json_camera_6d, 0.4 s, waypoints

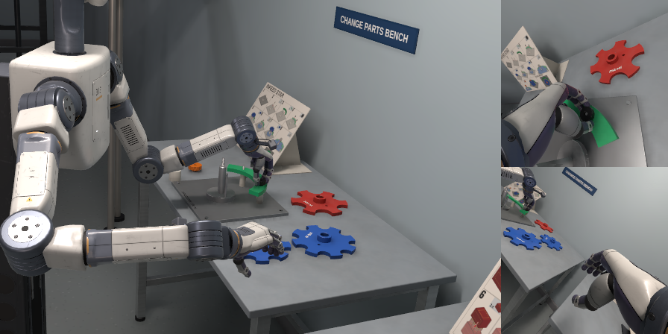R 14 202 1380, 25 70 67, 61 -66 45, 56, tips 15 11 125, 21 82 126, 4 82 125, -12 83 122, -27 85 109. L 36 45 2136, -8 93 35, -58 24 -77, 25, tips 15 -27 125, 24 -68 126, 6 -66 126, -10 -40 66, -21 -39 60. Base. Camera 887, 8 -93 -35
{"right": {"position": [0.014, 0.202, 1.380], "rotation": [-0.755, -0.292, 0.587, 0.605, -0.655, 0.452], "gripper": 0.056, "thumb": [0.015, 0.011, 0.125], "index": [0.021, 0.082, 0.126], "middle": [0.004, 0.082, 0.125], "ring": [-0.012, 0.083, 0.122], "little": [-0.027, 0.085, 0.109]}, "left": {"position": [0.036, 0.045, 2.136], "rotation": [0.808, 0.265, -0.527, -0.585, 0.241, -0.775], "gripper": 0.025, "thumb": [0.015, -0.027, 0.125], "index": [0.024, -0.068, 0.126], "middle": [0.006, -0.066, 0.126], "ring": [-0.010, -0.040, 0.066], "little": [-0.021, -0.039, 0.060]}, "base": [0.000, 0.000, 0.000]}

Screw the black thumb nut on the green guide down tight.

{"right": {"position": [0.014, 0.202, 1.380], "rotation": [-0.755, -0.292, 0.587, 0.605, -0.656, 0.452], "gripper": 0.056, "thumb": [0.015, 0.011, 0.125], "index": [0.021, 0.082, 0.126], "middle": [0.004, 0.082, 0.125], "ring": [-0.012, 0.083, 0.122], "little": [-0.027, 0.084, 0.109]}, "left": {"position": [0.035, 0.046, 2.136], "rotation": [0.759, 0.284, -0.586, -0.646, 0.218, -0.732], "gripper": 0.008, "thumb": [0.017, -0.047, 0.119], "index": [0.022, -0.055, 0.123], "middle": [0.006, -0.057, 0.122], "ring": [-0.010, -0.040, 0.061], "little": [-0.020, -0.039, 0.056]}, "base": [0.000, 0.000, 0.000]}
